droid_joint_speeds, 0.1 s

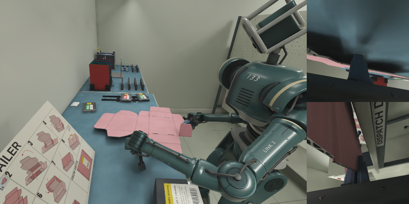R joints -37 -3 21 111 111 -70 -13, 288 -177 19, 69 72 8, 0 11 -99, 3. L joints 53 29 -58 71 97 -67 114, 539 71 37, -1 -71 -70, 100 0 -1, 0. Torso joints 441. Base. Camera 520 658 532, -4 -91 -41, -100 0 9

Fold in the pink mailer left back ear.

[-0.01, 0.01, -0.02, 0.00, -0.10, 0.04, -0.07, 1.00, 0.09, -0.32, -0.10, 0.00, -0.21, 0.11, 0.34, 1.00, 0.000, 0.000, 0.000, 0.00]
